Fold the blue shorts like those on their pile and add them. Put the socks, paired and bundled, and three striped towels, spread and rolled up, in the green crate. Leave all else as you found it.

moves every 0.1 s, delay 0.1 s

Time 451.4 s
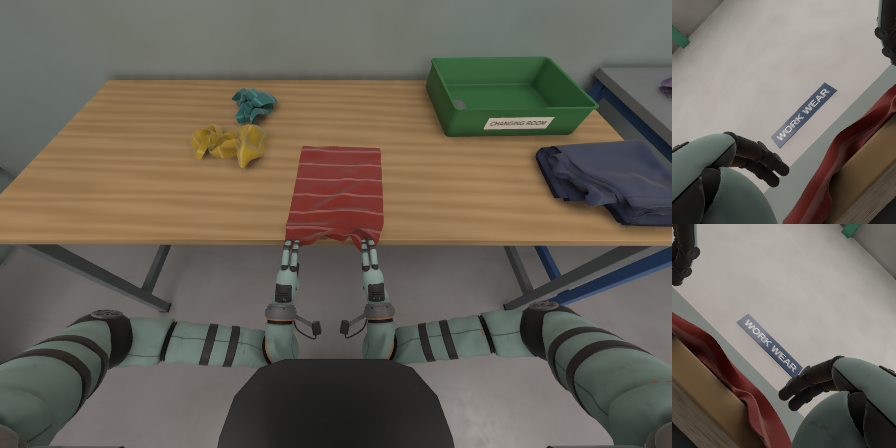C557 R516636320492531595497405531064t513501604i518578605m504578605e585609271 L475635319506532595498595469064t512499604i518422605m503422605e406608267 E500548

R500500510506500500500 L500500509506500499500
R499500508504500500500 L500500507504500499500
R500499505503500500500 L500499505503500500500
R500499502
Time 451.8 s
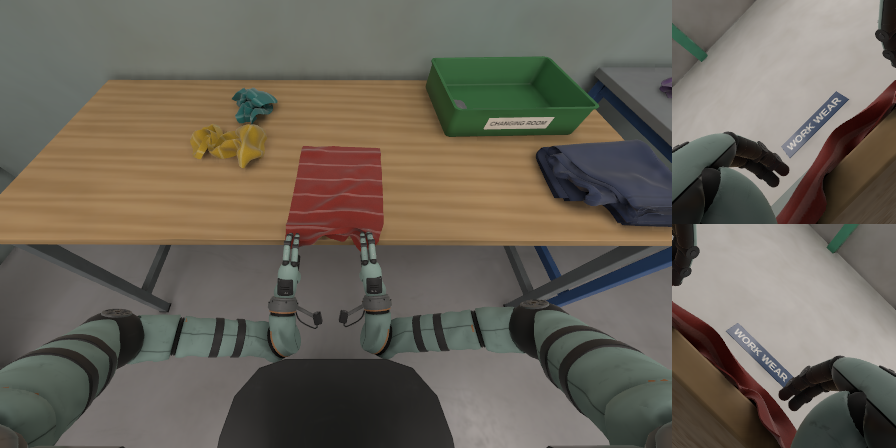C557 R515637325492522597498402522064t513501604i518578605m504578605e582609272 L475636323506523597499597477064t512499604i518422605m503422605e409609268 E500548

hold
hold
R500497499t500504500i500497500m500497500 Lt500497500i500504500m500503500
Rt500506500i500494500m500495500 L500498499t500495500i500506500m500505500
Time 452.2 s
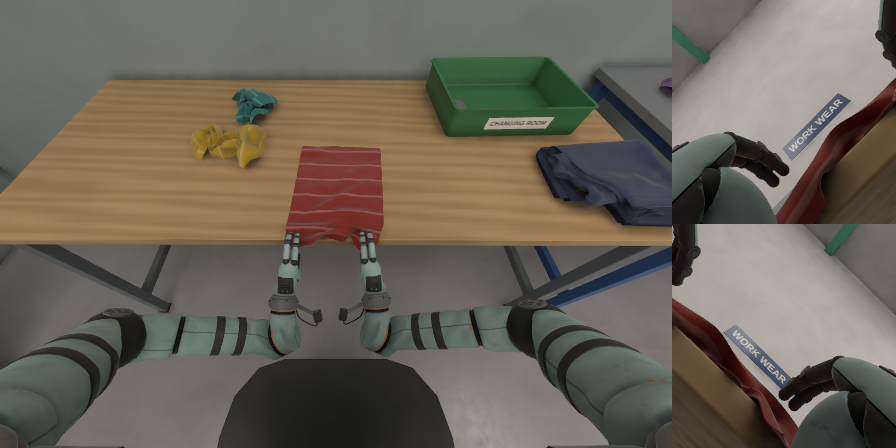C557 R515637325492521597498402521064t513501604i518578605m504578605e581610272 L475636324506521597499598479064t512499604i518422605m503422605e410609268 E500548

R501497498t500506500 L500497500t500495500i500506500
Rt500506500i500494500m500495500 L500497500t500495500i500506500m500505500
R500497498t500505500i500495500m500495500 L500497499t500495500i500506500m500505500
R500497498t500505500i500495500m500495500 L500497499501499500500t500495500i500506500m500505500
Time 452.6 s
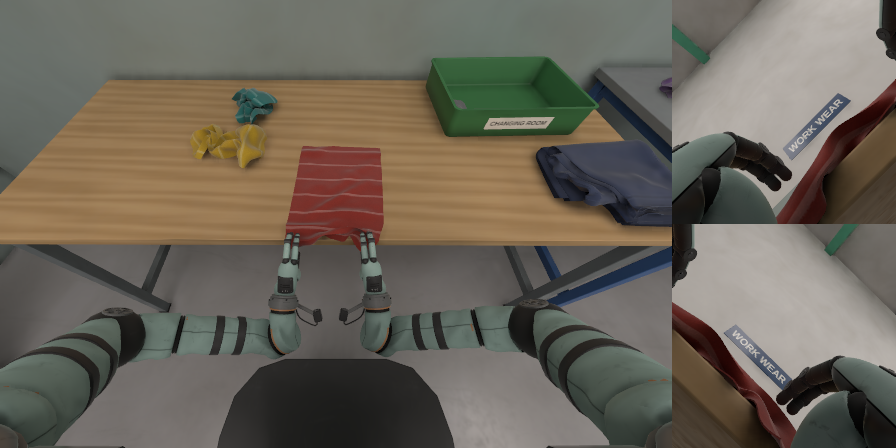C557 R515636325492521597498402521051t513508604i518571605m504572605e582609272 L475635324506521597499598479052t513493604i518430605m504428605e409609268 E500548

R500497498t500505500i500495500m500495500 L500497499t500495500i500505500m500505500
R500497498t500504500i500495500m500495500 Lt500495500i500505500m500505500
R500497499500501501500t500504500i500495500m500495500 L500498499t500496500i500505500m500505500
R500497499t500504500i500495500m500495500 L500497499t500496500i500504500m500505500
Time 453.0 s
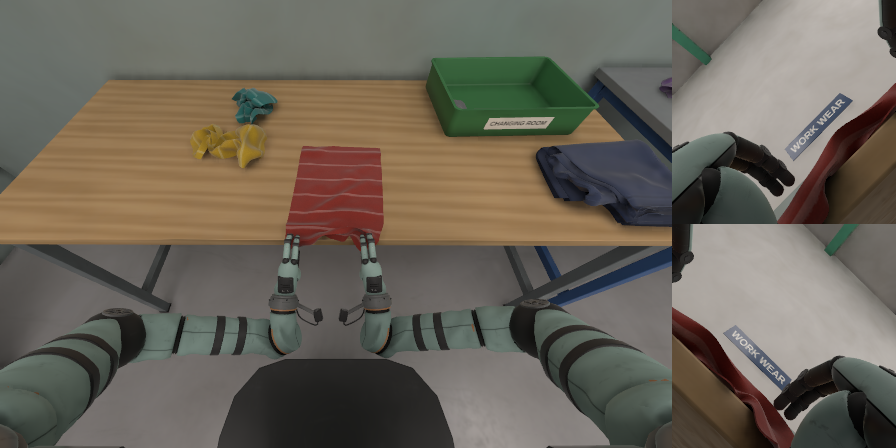C557 R515635324492521597498402521040t513513604i518565605m504566606e582609272 L475635324505521598499598479040t513488604i518436605m504434606e410609268 E500548

R500497498t500504500i500495500m500495500 Lt500496500i500504500m500505500
R501497498t500504500i500495500m500494500 L500497499t500496500i500504500m500505500
R501497498t500504500i500495500m500494500 Lt500496500i500504500m500505500
R500497499t500504500i500495500m500494500 L500497499t500496500i500504500m500506500
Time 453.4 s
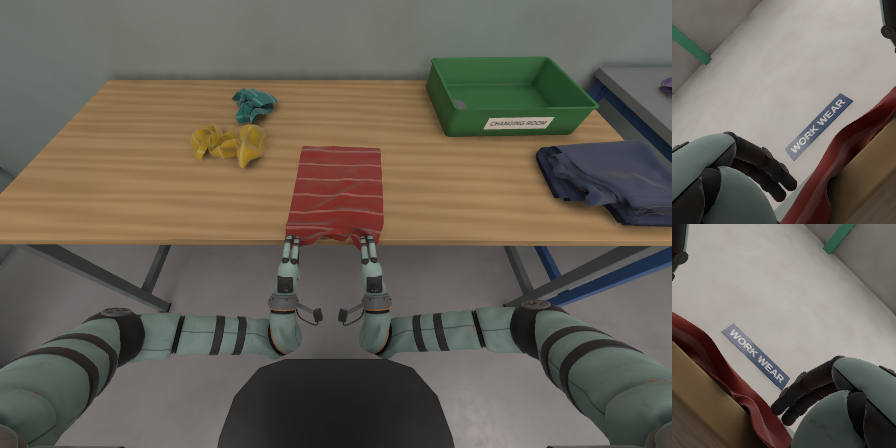C557 R516634324493521597499402521029t513517604i518559605m504560606e582609271 L475634324505521598499598479031t513484604i518441605m504440605e409609268 E500548

R500497499t500504500i500495500m500494500 Lt500496500i500504500m500506500
R500497498t500504500i500495500m500494500 Lt500496500i500504500m500506500
R500497498t500504500i500495500m500494500 L500498499t500495500i500504500m500506500
R500497498t500504500i500495500m500494500 L500497498t500495500i500504500m500506500
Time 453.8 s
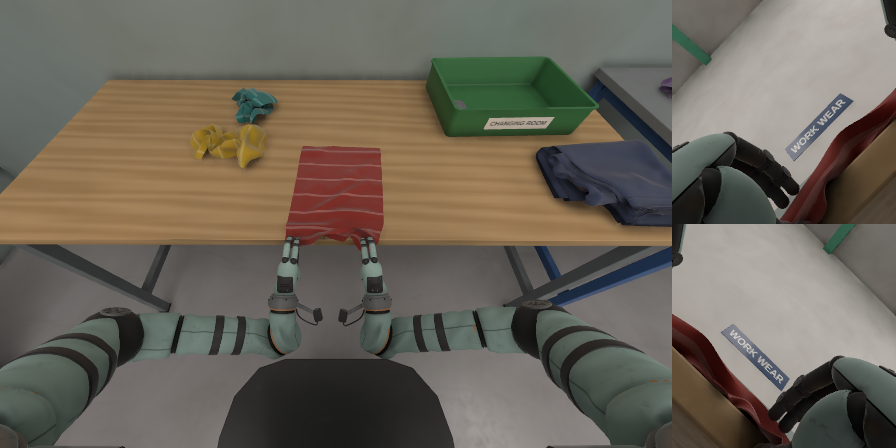C557 R516634324493521597499402521019t513522604i518553605m504553606e583609271 L475634324505521598499598479020t513479605i518446605m504447606e409609268 E500548

R500497499t500504500i500495500m500494500 Lt500495500i500504500m500506500
R500497499t500504500i500495500m500494500e500498504 L500498499t500495500i500504500m500506500
Rt500505500i500495500m500494500 L500498499t500495500i500504500m500506499
Rt500505500i500494500m500494499 Lt500495500i500505500m500506499
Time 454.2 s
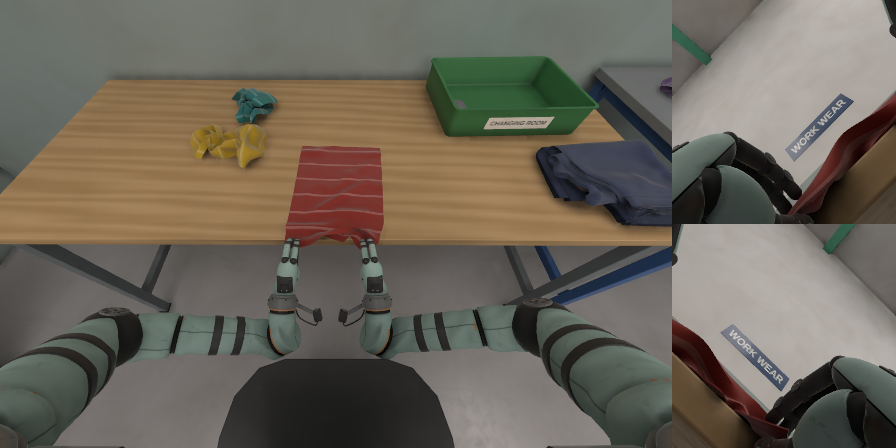C557 R516633323493521597499402521008t513526605i518547606m504546606e583609272 L474633324505521598499598479009t513474605i518450605m504454606e409609268 E500548

R500498499t500505500i500494499m500494499 Lt500495500i500505500m500506500
Rt500505500i500494499m500495500 Lt500495500i500505500m500505500
Rt500505500i500494498 Lt500495500i500505500m500505500
Rt500507500 Lt500493499i500506499m500504499
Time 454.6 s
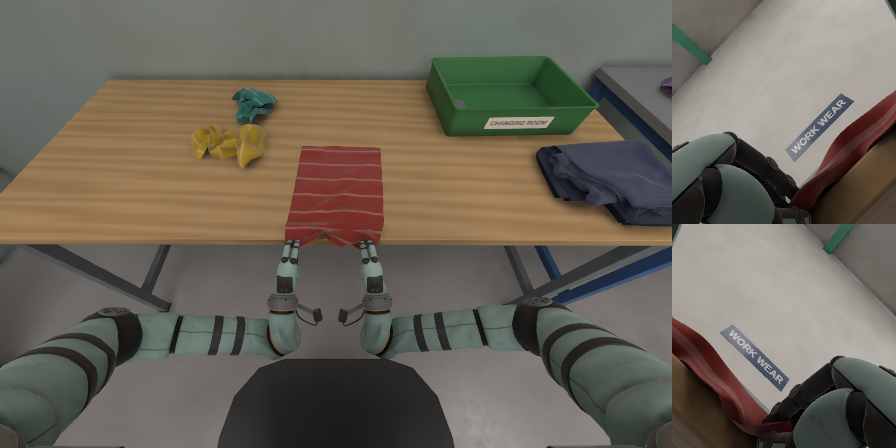C557 R516633323493521598499402521000t513529605i518542606m504540606e583609272 L474633324505521598499598479001t513470605i518455606m503459606e409609268 E500548

Rt500504499i499499500m500498499 Lt500491499i500506498
Rt501513496i499493498m500494497 Lt500490497i499505498m500505497
Rt502522491i498487494m500492495 Lt501482494i498510496m501508496
Rt503527488i498483492m501490494 Lt502474489i498515493m501510494
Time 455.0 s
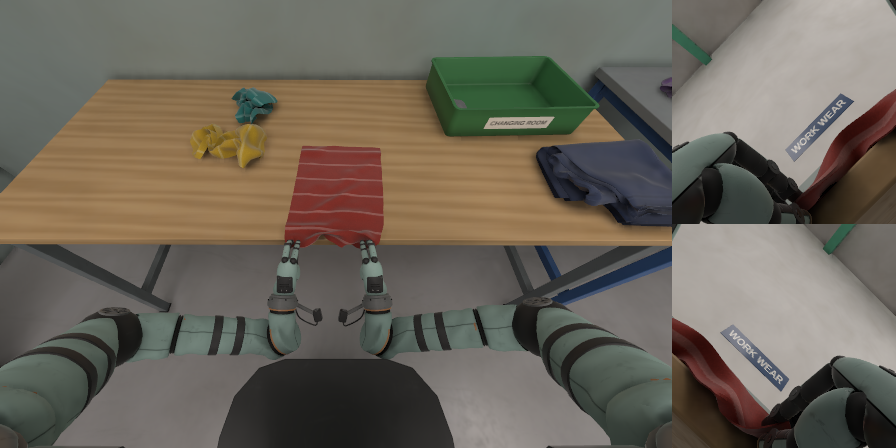C557 R516633323493521598499402521000t512530606i518542605m503540606e583608272 L474633324505521598499598479000t513470606i518457606m503459607e409609268 E500548

Lt503473488i498516493m502510494
hold
Rm502492495
hold
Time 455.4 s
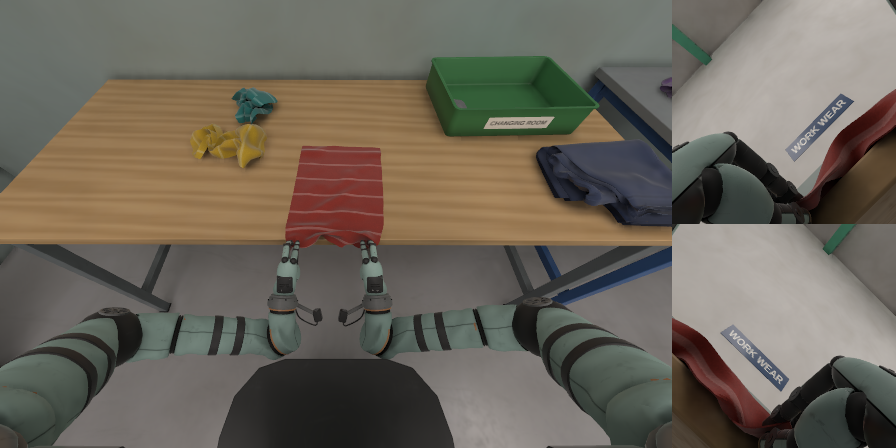C557 R516633323493521598499402521000t512531605i517542605m502539606e583609272 L474633324505521598499598479000t513469606i517459605m502462605e409609268 E500548

Lm502507496
R501498498 L500497499499500500500
R502496497498501500500 L500496498498500500500
R503495497497501499500t503526489 L501495497497500500500
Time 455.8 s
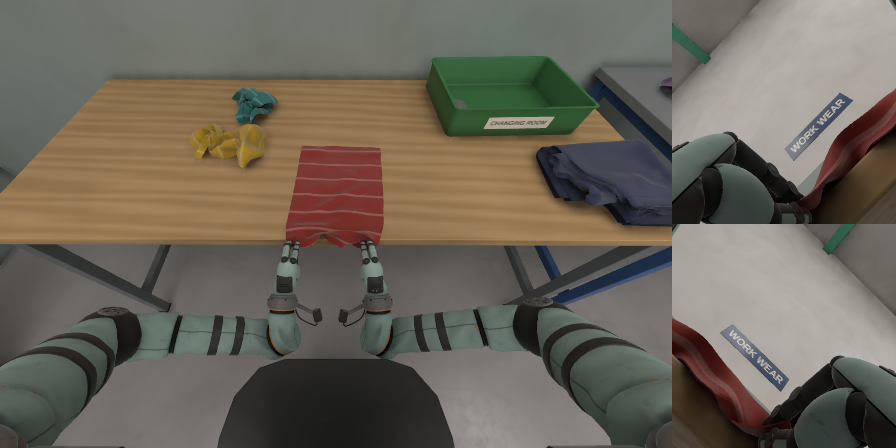C557 R516633323493521598499402521000t512531605i517542605m504539606e583608272 L474633324505521598499598479000t514469606i518459605m503462605e408608268 E500548

R505494496496502499500 L500494497496500500500
R506493496495503500500 L500492497495500501500
R506492496495503500500 L500492498495500501500
R506492497495502500500 L500492499494499500500e496494506
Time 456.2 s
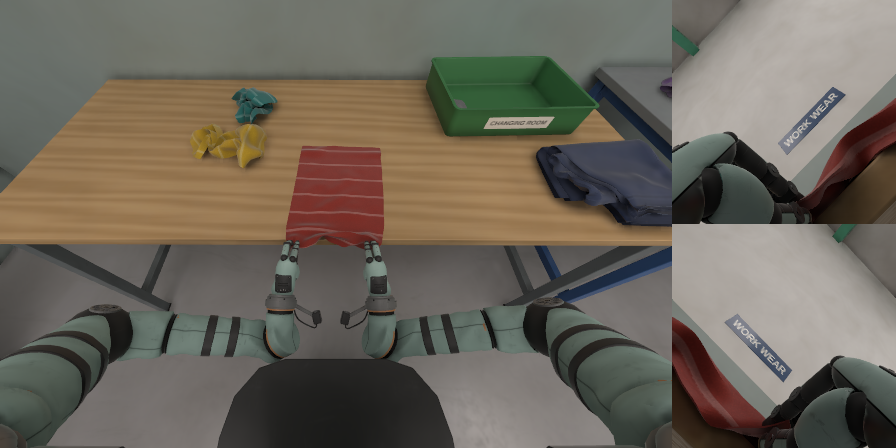C557 R518631322496529596499404529000t512531605i517542605m504539606e586607272 L475631322505529596498596471000t514469606i518459605m503462605e406607269 E500548

R506492498494502500500 L500492499493499500500
R506492498492502499500 L500492499492500500500
R505492498490501499500 L500491499491500500500
R505492499490500500500 L500492500490500501500
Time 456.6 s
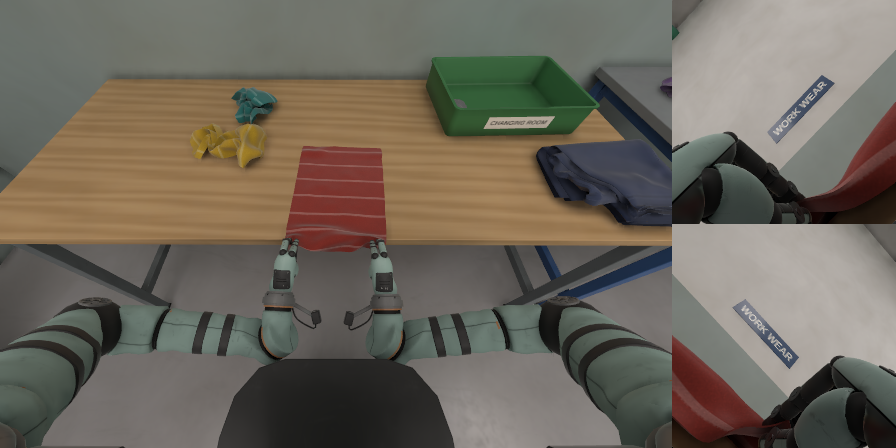C557 R521628321499539592499408539000t512531605i517542605m504539606e590605271 L474628322504540592498592460000t514469606i518459605m503462605e403604271 E500548

R505492499490500500500e510489505 L500492500490500501500
R505492499489500500500e509489506 L500492500489500500500
R504492500489500500500 L500492501489500500500
R504493500491500500500 L500493501491500501500
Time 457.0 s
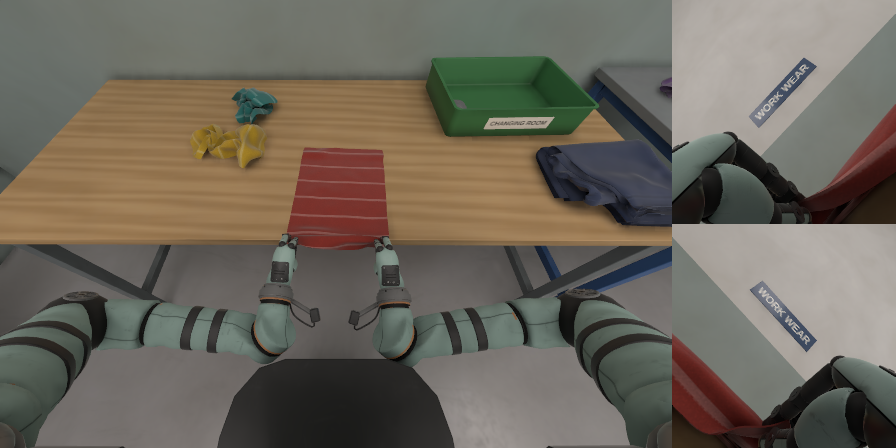C557 R523626321499554584499416554000t512531605i517542605m504539606e595601273 L474626322504555584498584446000t514469606i518459605m503462605e401601272 E500548

R503494500494500500500 L499494501494500501500
R502496499496501500500 L499496500496500500500
hold
R500498499500500500500
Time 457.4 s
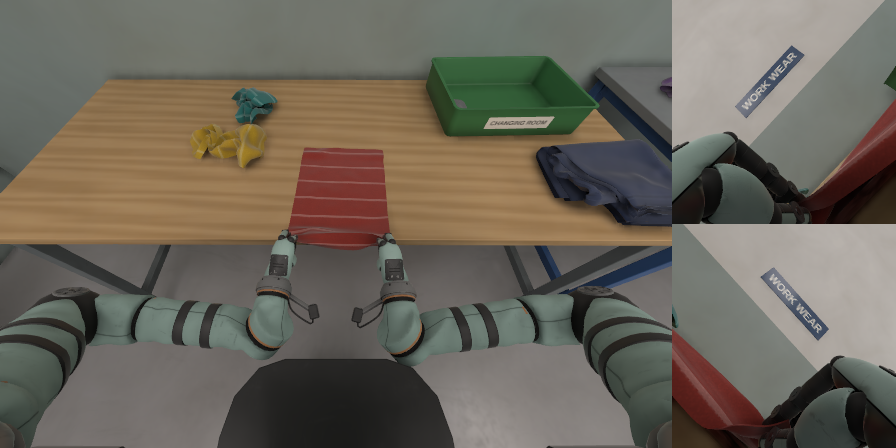C557 R524624320499562579499421562000t512531605i517542605m504539606e597599274 L474624323504562579497579438000t514469606i518459605m503462605e399599273 E500548

hold
hold
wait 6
R501498500497501500500 L500497500497500500500
R501496501493501500500 L500496500493499500500e499494505
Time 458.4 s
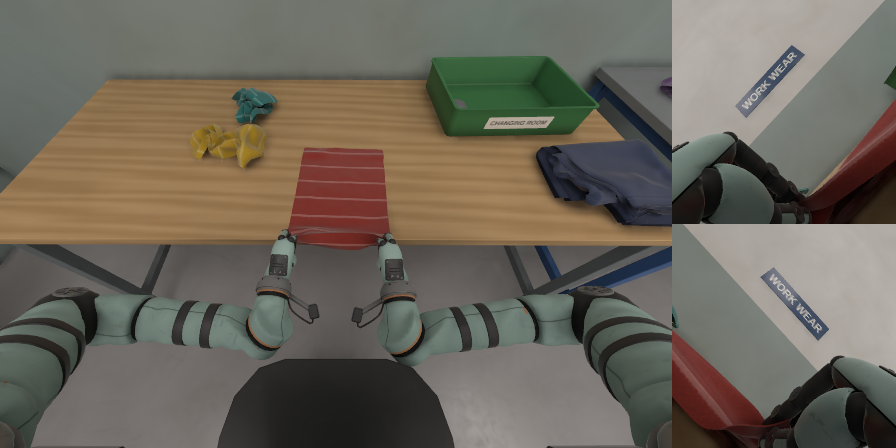C557 R524624321499562579499421562000t512531605i517542605m504539606e597599274 L474624323504562578497578438000t514469606i518459605m503462605e399599273 E500548

R500495501489501500500 L500495500489499501500e498493506
R500494501486502500500 L500494501486500501500
R500494501485502500500 L500494502485500501500
R500494502485502500500e499497505 L500494502486500501500
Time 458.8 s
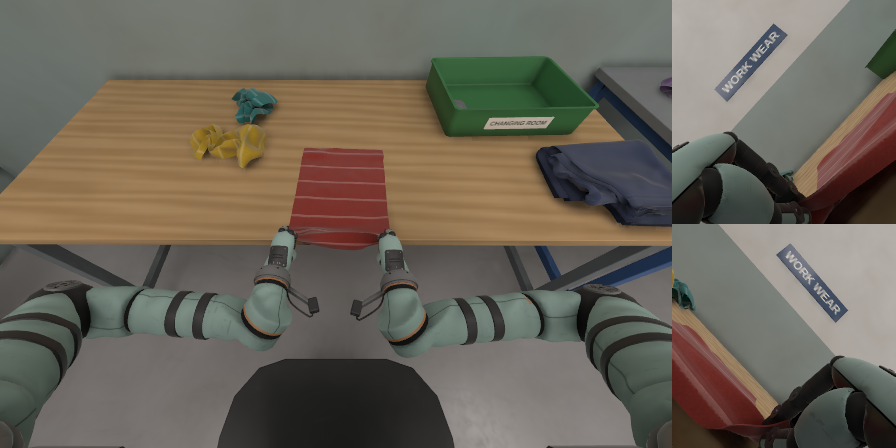C557 R524623321501575566501434575000t512531605i517542605m504539606e598598274 L474623323503575566497566425000t514469606i518459605m503462605e398597275 E500548

R500495502485502500500e498497506 L500495502486500501500
R500495502486502500500 L500495502485500501500i498515493
R500496503486501500500 L500495502485500500500e501492508
R500496503485501500500 L500495503485500500500e502492509
